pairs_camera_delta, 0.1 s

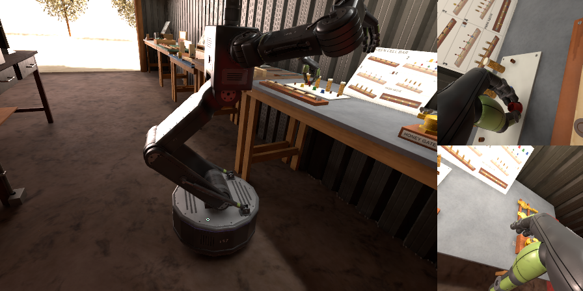R 480 -349 821, -5 89 46, 98 -4 20, 96, tips 15 -12 123, 21 106 124, 4 106 125, -13 107 122, -28 104 102. L 518 -368 1306, 7 82 57, -93 -15 32, 13, tips 15 -33 124, 23 -60 125, 7 -61 125, -10 -41 61, -21 -40 55. Base. Camera 1132, 5 -89 -45

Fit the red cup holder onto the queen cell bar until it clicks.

R: position x=+0 y=+0 z=+0 rotation rx=-0.1 ry=+0.0 rz=+0.0 | L: position x=-47 y=-15 z=+8 rotation rx=+0.3 ry=-5.4 rz=-2.7 grip=-13 thumb thumb_x=+0 thumb_y=-6 thumb_z=-2 index index_x=+0 index_y=+1 index_z=+0 middle middle_x=-1 middle_y=+5 middle_z=-2 ring ring_x=+0 ring_y=-1 ring_z=-2 little little_x=+0 little_y=+0 little_z=-1 | base forward=+0 left=+0 turn_left=+0.0
